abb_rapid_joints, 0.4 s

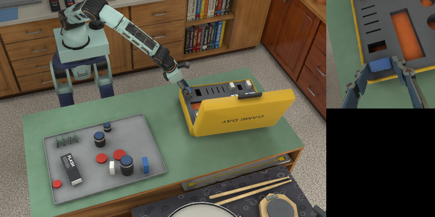R joints -14 49 34 89 -7 26 -43, 490 472 985, 7 49 -87, 99 -13 0, 55. Torso joints 431. Base. Camera 1698 -93 2294, -63 23 -74, 32 95 2
MoveAbsJ [-14.0,49.1,34.4,89.1,-7.3,26.5,-43.1], vmax, fine, tool0;
g_MoveTo 55.1;
Set_torso [430.8];
Set_base [0.0,0.0,0.0];

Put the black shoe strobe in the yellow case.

MoveAbsJ [-13.9,48.2,34.6,88.9,-7.1,27.5,-42.8], vmax, fine, tool0;
g_MoveTo 58.1;
Set_base [0.0,0.2,0.0];
